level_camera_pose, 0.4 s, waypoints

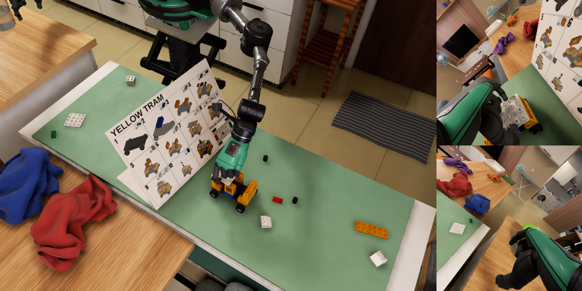R -656 683 1137, 0 100 0, -52 0 -85, 47, tips 15 4 124, 15 89 125, 6 43 74, -10 40 66, -21 39 59. L 24 905 612, 1 100 4, 54 -4 84, 36, tips 15 -12 113, 16 -81 112, 6 -46 63, -11 -43 56, -22 -42 51. Base. Camera 1017, 0 78 62, 100 0 0
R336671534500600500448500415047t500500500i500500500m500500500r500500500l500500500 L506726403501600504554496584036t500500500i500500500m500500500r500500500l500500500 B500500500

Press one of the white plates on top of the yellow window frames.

Ri499500500 L506726403501600504554496584034t500500501i500500501
